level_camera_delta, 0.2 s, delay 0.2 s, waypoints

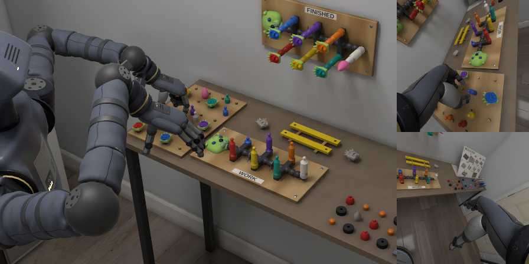R -117 881 1168, 0 100 0, 100 0 5, 96, tips 15 -12 123, 21 106 124, 4 106 125, -13 107 122, -28 104 102. L -145 1119 1657, 1 100 0, -100 1 -6, 15, tips 15 -26 124, 16 -69 125, 6 -43 74, -10 -40 66, -21 -39 59. Base. Camera 1205, -4 58 81, 100 7 0

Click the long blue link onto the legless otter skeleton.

R500500500 L500517501499500501501t500500500i500500500m501500499r500500500l500501499 B500500500
